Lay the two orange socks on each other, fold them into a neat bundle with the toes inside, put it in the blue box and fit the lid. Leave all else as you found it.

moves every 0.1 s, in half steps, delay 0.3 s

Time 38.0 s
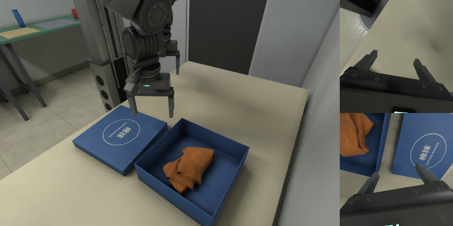C539 R484584355500600500401500511100e451477318 L491584425501600500599499489100e545493437

B470501465
R489496503 L489498503500500500500 B457502453
L485496505 B451502448
R488494509 B454501450
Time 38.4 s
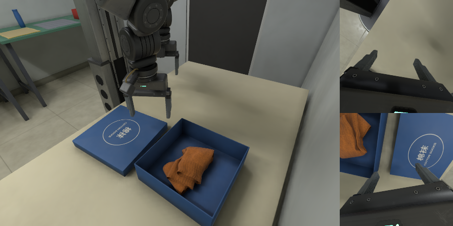C539 R479584355500600501401499514100e445477319 L489584425500600500599500486100e542493435

B463501459
R511504497499500502500 B477500474
R514506492 L514504492 B494499491
R514506492 L511504493 B512499493
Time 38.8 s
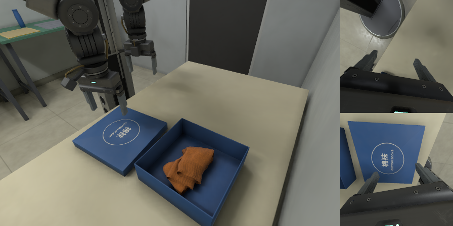C539 R440583366501600500405501531100e399477336 L461583432501600500595499469100e517493432

B528499481
R503502495 B541498467
B550497459
R496502495 B557497458
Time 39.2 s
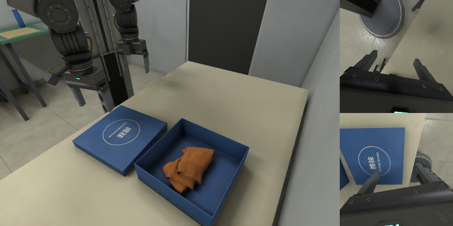C539 R437583366500600500406501533100e398477337 L460584433500600500594500466100e516493431

B559497461
B556497463
B549497468
R498498503 L498498503 B538498476
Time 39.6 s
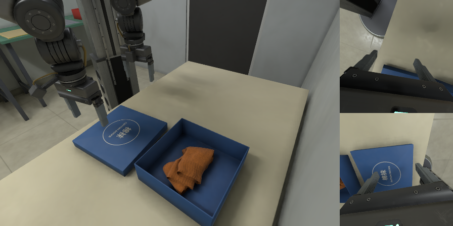C539 R437584349500600500410500543100e394477324 L467584412500600500590500456100e523493405

B524499487
R499498506 B510499496
hold
hold
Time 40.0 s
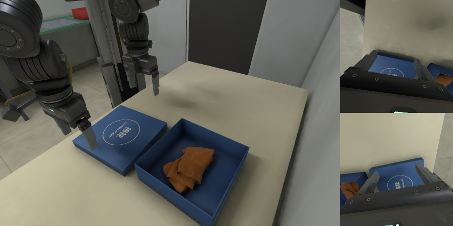C539 R436584329500600500415500553100e391477310 L473584389500600501585500447100e527493376

hold
hold
hold
R499500497
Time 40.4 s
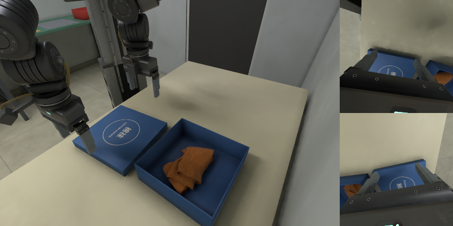C539 R437584329500600500415500553100e392477309 L473584389500600500585500447100e528493376

hold
hold
hold
hold
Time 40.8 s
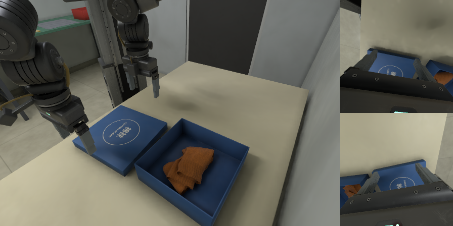C539 R436584329500600500415500553100e392477309 L473584388500600500585500447100e528493376

R502524501 L499524497 B500500500
R504550505 L499550495
R504574509 L499572495
R505582508 L498582492
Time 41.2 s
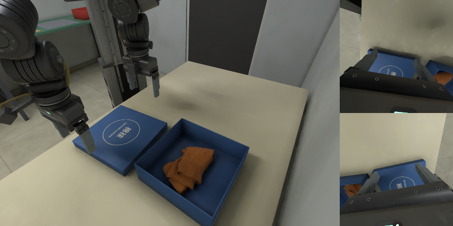C539 R436584329500600500415500553100e391477309 L473584389500600500585500447100e528493376

R505580508e501574517 L498580492
R505568508 L496568491e502562529
R505548512 L495546492e502548524
R508526514 L492526490
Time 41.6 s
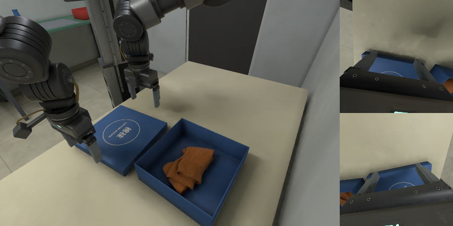C539 R437598330500600500415500553100e394491311 L472598387500600500585500447100e527505380

R510510515 L492510486
R510502515 L490504485
R506500510
hold
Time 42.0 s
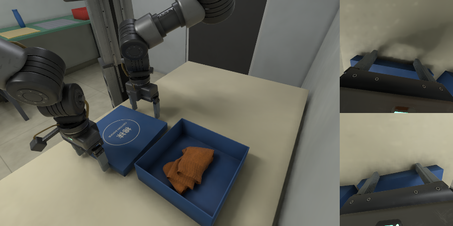C539 R439607332500600500415500553100e396497313 L471607385500600500585500447100e526511383

hold
R508480507 L496480491
R511458504 L499458490
R515434502 L503434488
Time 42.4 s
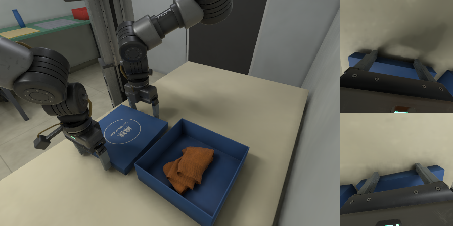C539 R439607333500600499415500553100e396497313 L471607385501600501585500447100e525511383

R517422503 L505420487
R520416502 L509414484e514430473
R524418498 L514416480e511412469
R538434487504502498500 L530430469e528414477
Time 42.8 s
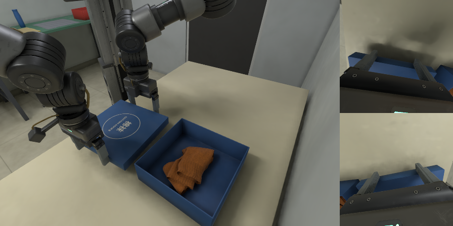C539 R440598332499600499415500553100e396493312 L472599384501600501585500447100e527508381

R556450475505502496500 L549446457498502499500
R574474465503504495500 L569468446499504497500
R584490459504504493500e553490501 L580484438499504497500
R588502457504504493500 L584492436499504497500
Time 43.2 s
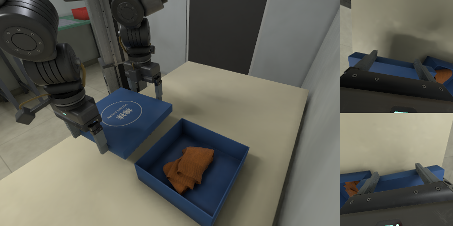C539 R446583328500600499416500554100e398481309 L478583379501600501584499446100e533490376

R589502455502504492500 L585494434499504497500
R588502457501504494500 L584494436499504497500
R588502457502504492500 L584494436499504497500
R588502457502504492500 L583494438499504497500
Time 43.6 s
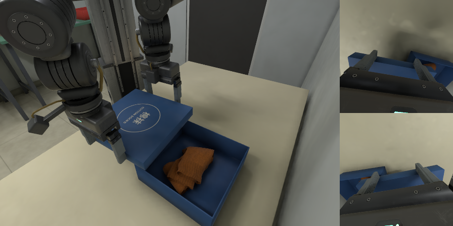C539 R459583320503600501417502556100e406480310 L493581370504600501583497444100e542486378

R585502458501504491500 L580494438499504497500e526472506
R575502463500504493500 L569496446499504497500e519476504
R564502470 L555498454498502499500e517490507
R555502477 L544500461e519506511
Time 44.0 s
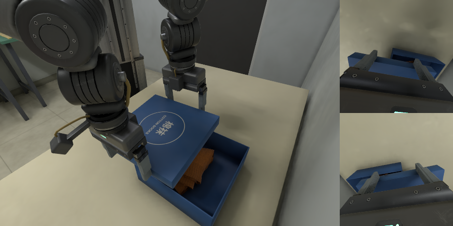C539 R477584309506600501420504559100e421482312 L513581357508600502580495441100e553481381

R551504481 L538504467
R546508485 L531506472
R538504487 L525504473
R526504495 L514502480
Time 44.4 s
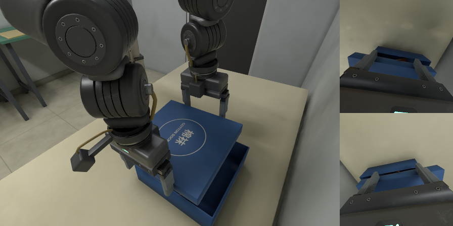C539 R487585302507600501420505560100e431484316 L523582351509600502579494439100e556481383

R516500500
L495498492
R508498507
hold
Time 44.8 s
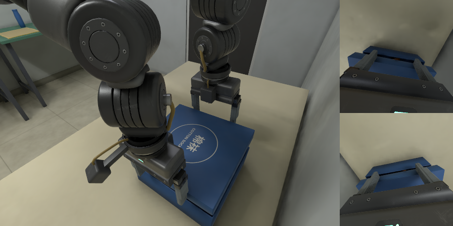C539 R491586299507600501421505560100e437486319 L528583348509600502579494439100e557481383

hold
R507506504500496496500 L488506493497498501500
R506514501 L484514491497496501500
R506520501500496496500 L486518492497496501500
R510518503 L491518492
